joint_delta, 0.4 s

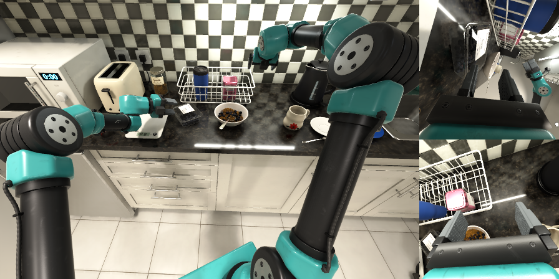R joints 23 23 73 148 -35 18, 694 -568 259, 59 -34 -73, -50 -86 0, 94. L joints -14 59 80 -108 -47 145, 761 -148 102, 11 -92 -37, 5 -36 93, 43. Camera 44 -32 593, 64 -28 -71, -40 -92 0

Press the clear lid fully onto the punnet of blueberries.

L471518412319536692500
